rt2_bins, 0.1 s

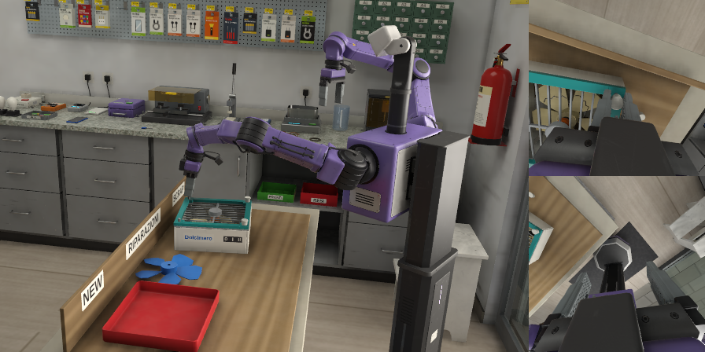R 408 -119 450, 0 0 -100, 0 -100 0, 94. L 654 368 136, 11 9 -99, 65 -76 0, 20. Base. Camera -708 1564 787, 62 -73 -31, -75 -66 5

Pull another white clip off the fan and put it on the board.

0 128 128 128 128 128 128 0 128 128 128 128 128 128 254 128 128 128
